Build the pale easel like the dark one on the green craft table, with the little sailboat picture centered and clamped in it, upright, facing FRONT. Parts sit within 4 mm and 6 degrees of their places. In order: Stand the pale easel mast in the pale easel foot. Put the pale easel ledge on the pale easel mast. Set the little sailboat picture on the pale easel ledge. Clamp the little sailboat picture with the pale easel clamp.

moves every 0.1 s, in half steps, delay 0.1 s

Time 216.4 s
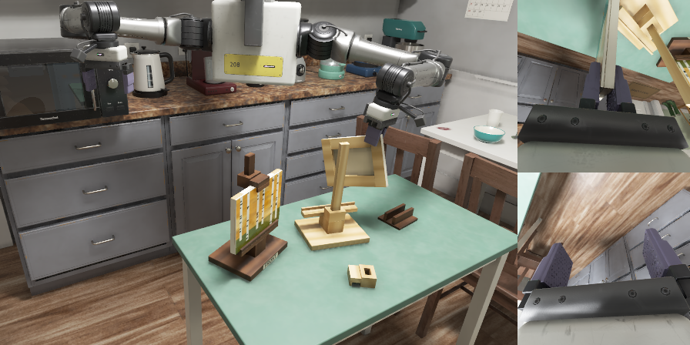C525 R406563514500600500401500513094e363527583 L586593513483598503436492424013e646551574

L478496497501462512500
L478496494503464513500
L478498492504464512500
L477500490504462512500
L480504488504462512500
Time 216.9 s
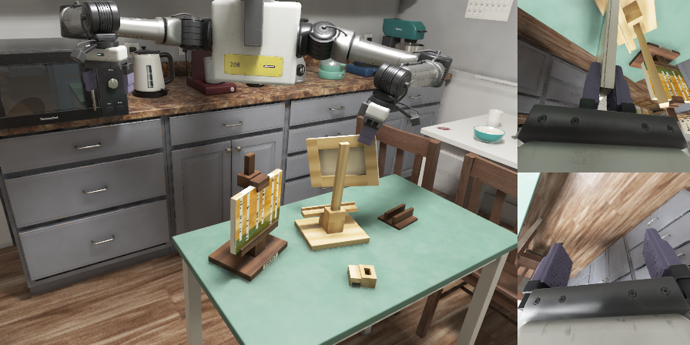C525 R406563514500600500401500513094e363527583 L580593511473596498466489406013e645552574

L483506485505464514500
L488506484507464515500
L489506483507464515500
L494508482508464514500
L495510481508464514500
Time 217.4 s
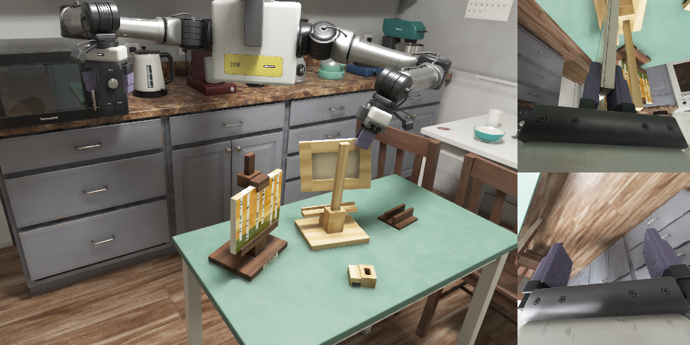C525 R406563514500600500401500513094e363527583 L577595507462592493500492400013e645553574

L497508480508466514500
L498512481508468514500
L500528487507476512500e500504503
L501540494503486508500e500506503
L500530497e499502498
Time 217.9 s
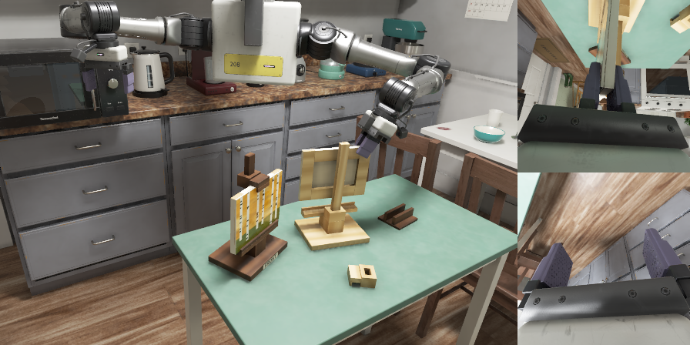C525 R406563514500600500401500513094e363527583 L576602503455588488525500403013e645555574

L502512499e500502500
L502500499500500500500
hold
hold
L500504500
L502508499
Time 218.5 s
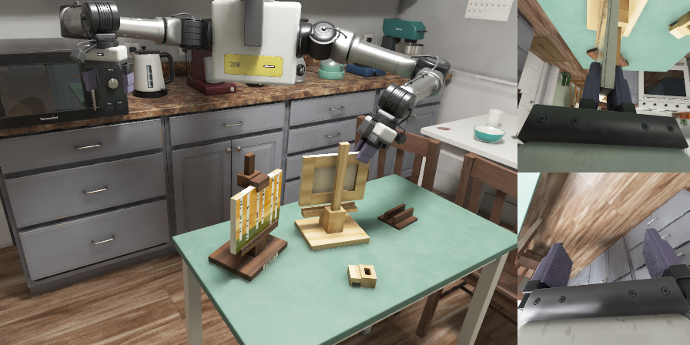C525 R406563514500600500401500513094e363527583 L576603503455589488526500403013e645555574

L503510500498498501500
L501510502
L500512500
L499512498
L499510498
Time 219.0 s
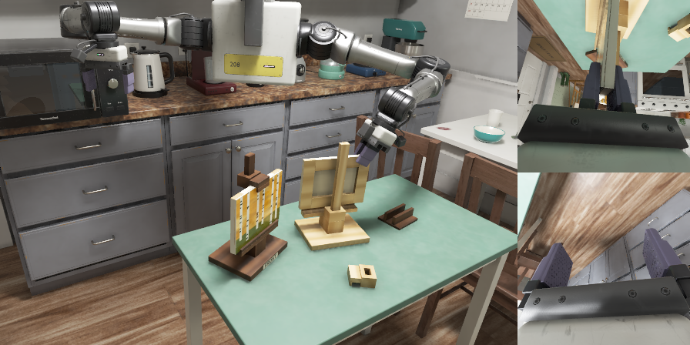C525 R406563514500600500401500513094e363527583 L577606503455588487526500404013e645556575

L500510500
L501512502
L500512500
L500510500
hold
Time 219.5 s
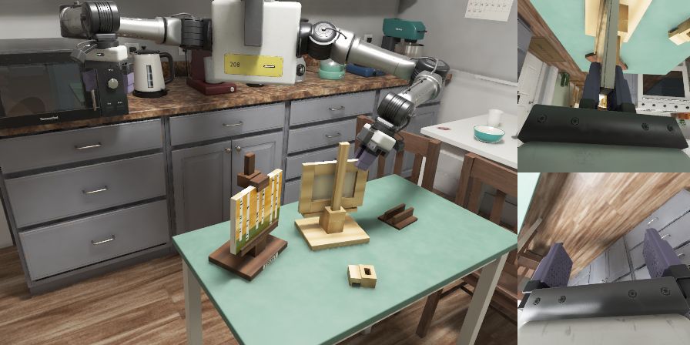C525 R406563514500600500401500513094e363527583 L576609503455588487526500404013e645557575

hold
L500502500502500499519
hold
hold
hold
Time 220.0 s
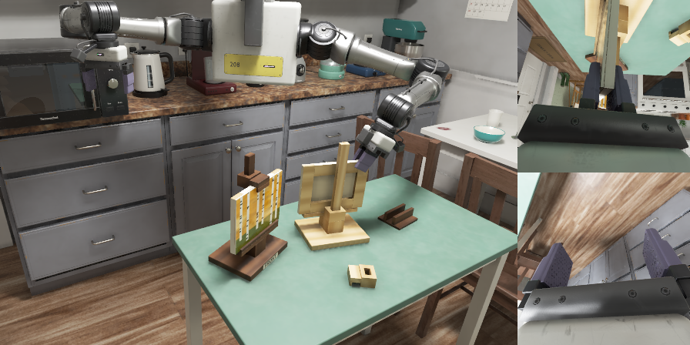C525 R406563514500600500401500513094e363527583 L576609503455589488526500404026e644557574

hold
hold
L503490500
L510462503
L516432505
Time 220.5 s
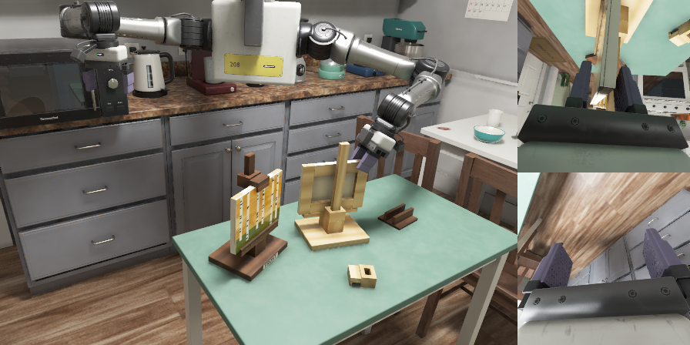C525 R406563514500600500401500513094e363527583 L578604503455589488526500404032e645556575

L516414505
L512406509
L501398514
L490392523
L479390532
